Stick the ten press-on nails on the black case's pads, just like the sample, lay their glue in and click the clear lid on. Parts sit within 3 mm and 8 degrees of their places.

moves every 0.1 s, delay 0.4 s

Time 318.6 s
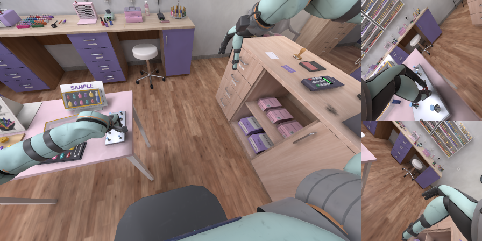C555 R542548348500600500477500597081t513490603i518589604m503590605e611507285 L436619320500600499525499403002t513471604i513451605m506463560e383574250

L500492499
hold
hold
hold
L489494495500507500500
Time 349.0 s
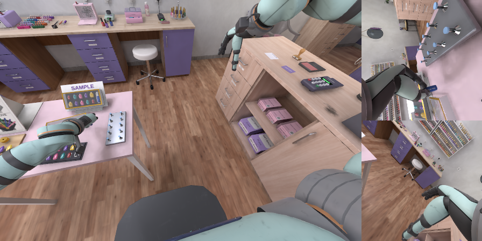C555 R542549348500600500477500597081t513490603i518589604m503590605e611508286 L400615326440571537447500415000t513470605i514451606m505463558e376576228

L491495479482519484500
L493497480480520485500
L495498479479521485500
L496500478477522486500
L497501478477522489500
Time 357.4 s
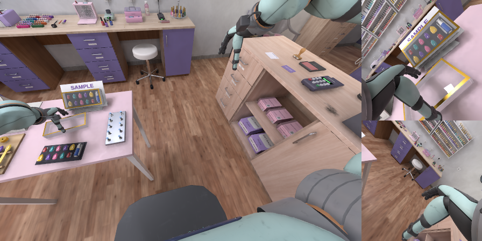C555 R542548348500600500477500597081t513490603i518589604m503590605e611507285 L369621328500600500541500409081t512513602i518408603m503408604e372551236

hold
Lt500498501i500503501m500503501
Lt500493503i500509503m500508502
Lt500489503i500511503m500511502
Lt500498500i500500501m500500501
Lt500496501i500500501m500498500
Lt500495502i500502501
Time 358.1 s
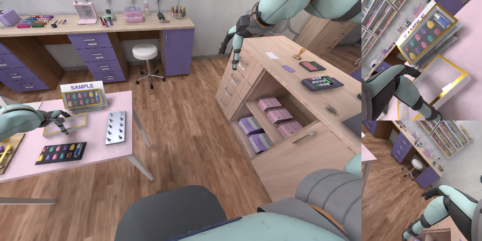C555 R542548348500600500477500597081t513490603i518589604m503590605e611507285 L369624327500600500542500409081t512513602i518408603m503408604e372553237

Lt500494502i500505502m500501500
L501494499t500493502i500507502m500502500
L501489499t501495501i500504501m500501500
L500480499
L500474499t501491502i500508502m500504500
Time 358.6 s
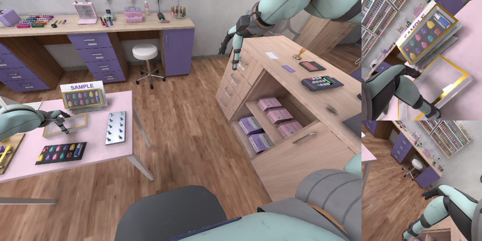C555 R542548348500600500477500597081t513490603i518589604m503590605e611507285 L369624328500600500542500409081t512509604i518412605m503412606e372553237

L501480499t500489503i500509502m500506500
Lt500489503
Lt500488503m500504500
hold
L500497498500501500500
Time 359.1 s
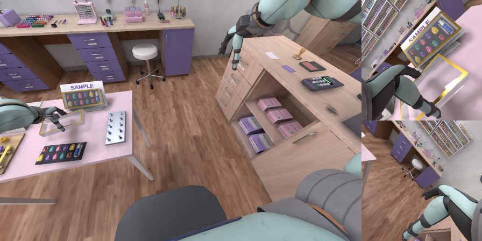C555 R542548348500600500477500597081t513490603i518589604m503590605e612507285 L368617327500600500542500409081t513508604i518414605m503414606e371549235

L502489493500503500500
L505481486500505501500
L509482474499507501500
L511487464498507501500
L512492459498507501500
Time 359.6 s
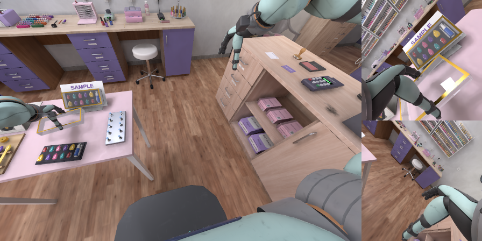C555 R542548348500600500477500597081t513490603i518589604m503590605e611507285 L369615327500600500541500409081t513508604i518415605m503415605e371548235

L513497458499507501500
L513504458499506500500
L512509461498506500500
L510513470498507501500
L507514479499507501500
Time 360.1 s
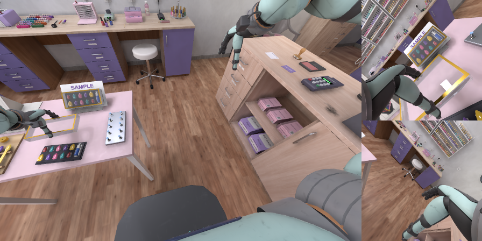C555 R542548348500600500477500597081t513490603i518589604m503590605e611507286 L373608313497600498530499405081t513508604i518415605m503415605e369539222

L504512486499504500500
L503507491
L502503495
hold
hold
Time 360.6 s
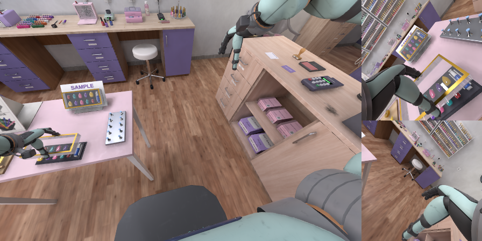C555 R542548348500600500477500597081t513490603i518589604m503590605e611507286 L378614295495600497518498402081t513508604i518415605m503415605e370532211

hold
L502506501
L503513502
L502512502
L501507500499500499500
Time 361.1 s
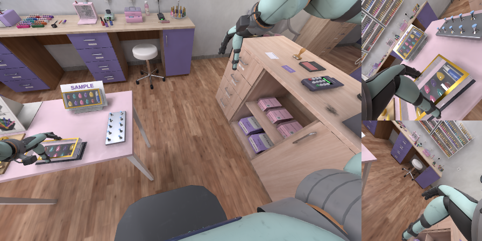C555 R542548348500600500477500597081t513490603i518589604m503590605e611507286 L379616293495600496517497402081t513508604i518415605m503415605e370532211

L500504499
L501502499
L501500499
hold
Lt499489503i499507502m501505501
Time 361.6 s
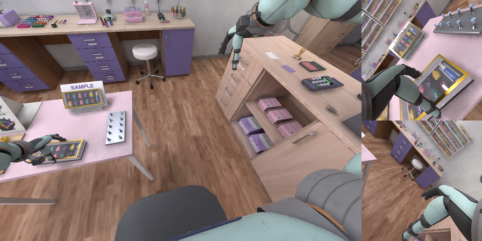C555 R542548348500600500477500597081t513490603i518589604m503590605e611507286 L380622294496600495517496402081t513508604i518415605m503415605e369536213

hold
Lt500492502i499505501m501504500
Lt500497501i500503501m500501500
Lt501500500i501500500m500499500
Lt500501500i500499500m500498500
Lt500501500i500499500m500498500
Lt500502500m500497500
Lt500505497i500495497m500494498
Lt500504498i500494497
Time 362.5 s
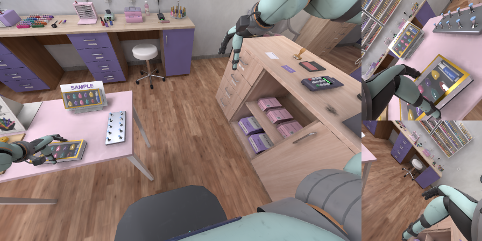C555 R542548348500600500477500597081t513490603i518589604m503590605e611507286 L379623294496600496517496402081t513509604i518413605m504414605e369537213

Lt500502499i500494496
Lt500499501i500495497
Li500496497
Li500498499
Li500499499
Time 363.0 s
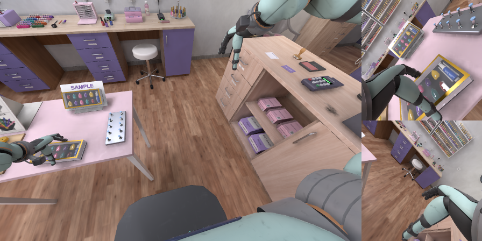C555 R542548348500600500477500597081t513490603i518589604m503590605e611507286 L379623294496600495517496402081t512515601i518410604m504408604e369537213

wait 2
L500493499i500497498
L501487499i501497497
L501485499i500497498
L501486499
L501491499i500499500
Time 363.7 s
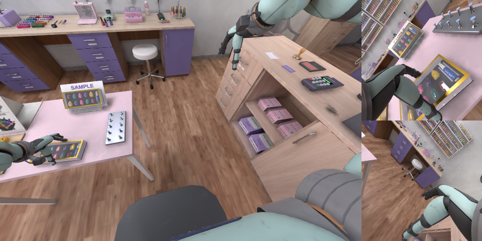C555 R542548348500600500477500597081t513490603i518589604m503590605e611507286 L379623294496600495517496402081t512513602i517410604m504407603e369537213

hold
hold
L500498499
Lt500496502i500503502m500502502
Lt500490503i500508503m500508502
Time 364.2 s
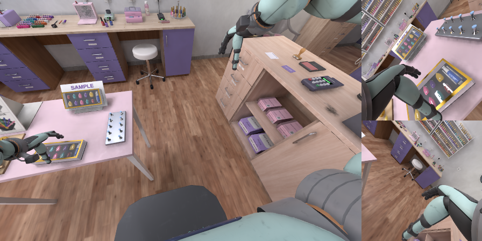C555 R542548348500600500477500597081t513490603i518589604m503590605e611507286 L380617294496600495517496402081t512513602i518408602m504407603e369533211

Lt500487502i500512502m500512501
Lt500487501i500510501m500512500
Lt500495500i500510500m500512500
Lt500498499i500505500m500506500
Lt500497500i500505500m500505500
Li500503500
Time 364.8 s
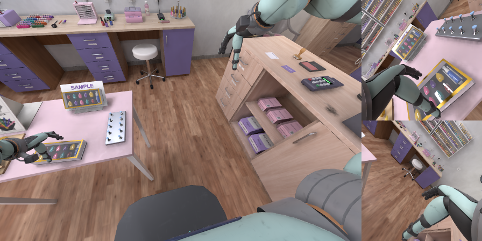C555 R542548348500600500477500597081t513490603i518589604m503590605e611507286 L379617294496600495517496402078t512505605i518415605m504414605e370533211

Lt500496500i500503500
Lt501486500i500510500m500505500
L501499500501500500500t500499500i500502500m500501500
L500502499503501498500i500498500
L500506498504501497500
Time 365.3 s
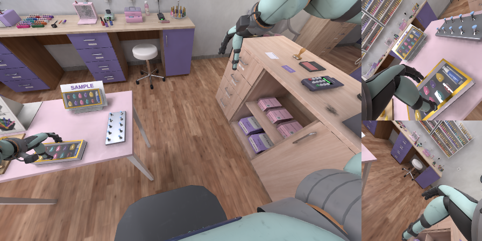C555 R542548348500600500477500597081t513490603i518589604m503590605e611507286 L379617294496600495517496402059t512497605i518426605m504426605e370533211

L500507497503500498500
L500506498t500501500
L500506499
L500509499
L500511499m500499501
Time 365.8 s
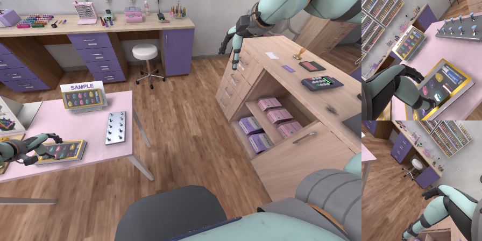C555 R542548348500600500477500597081t513490603i518589604m503590605e611507286 L379618294499600499516499401054t512494605i518428605m504428605e369533211

L500512499t501500500
Li501499500m500499501
L499512498
Lt502500500m500498501
hold
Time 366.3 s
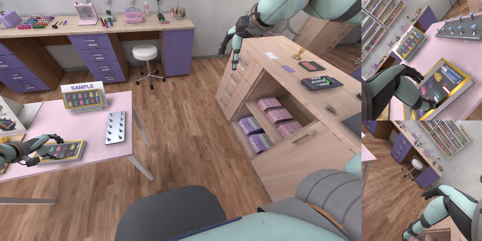C555 R542549348500600500477500597081t513490603i518589604m503590605e610508287 L379620294499600500517500401054t512494604i517427605m503427605e368535212

hold
L499514498t503500501e499506504
L499515498i502498501e499506505
hold
Lm500497502
L499516499
Lt504501501
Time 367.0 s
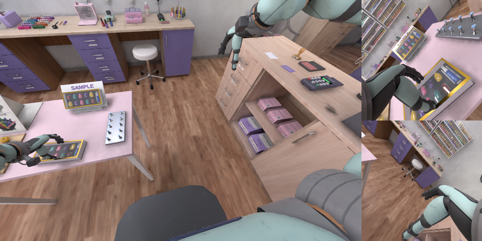C555 R542549349500600500477500597081t513490603i518589604m503590605e610508287 L378620295499600501517501401055t512495604i517427605m503428605e368535212

L499514499t504504501i502495500m500495501
L500502499t504511500i502488499m500488500
L500489499t504519498i502481498m500480500
L500477499t503522495i501483496m500474497
L502471495t499510497i499493498m500489498
L505469485t497502499i498500500m500500499
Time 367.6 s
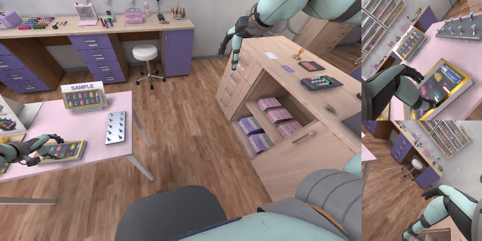C555 R542549349500600500477500597081t513490603i518589604m503590605e610508287 L378619294499600500517500401055t512493605i518426606m504426605e368534213

L507470476t497498501m500505501
L507477476
L505485480
L503491485m500501500
L502494490
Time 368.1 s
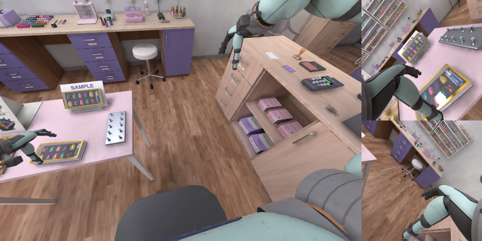C555 R542548348500600500477500597081t513490603i518589604m503590605e611507286 L380607290499600500517500401081t514513602i518409603m503407604e372525206

L502496494
hold
hold
hold
hold
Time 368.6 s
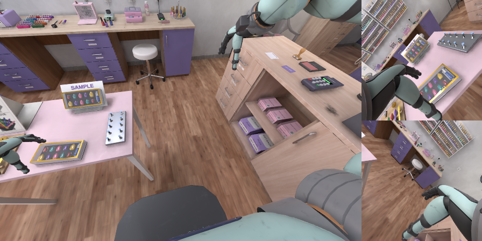C555 R542548348500600500477500597081t513490603i518589604m503590605e611507286 L382601282499600500517500401081t513512603i518410604m503409605e377515198

hold
hold
hold
hold
hold
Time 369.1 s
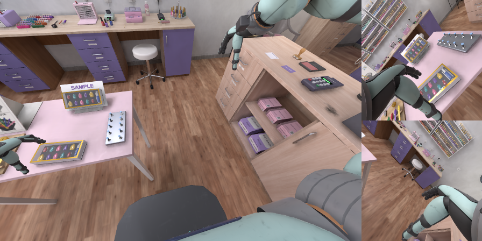C555 R542548348500600500477500597081t513490603i518589604m503590605e611507286 L383601281500600500517500401081t513512603i518410604m503409605e377515198

hold
hold
hold
hold
hold
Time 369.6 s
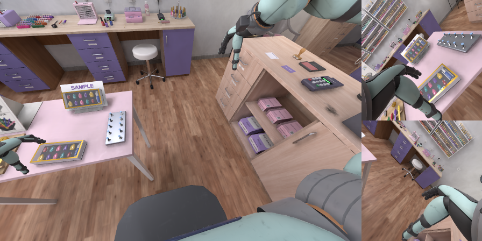C555 R542548348500600500477500597081t513490603i518589604m503590605e611507286 L383601281500600500517500401081t513512603i518410604m503409605e377515198

done
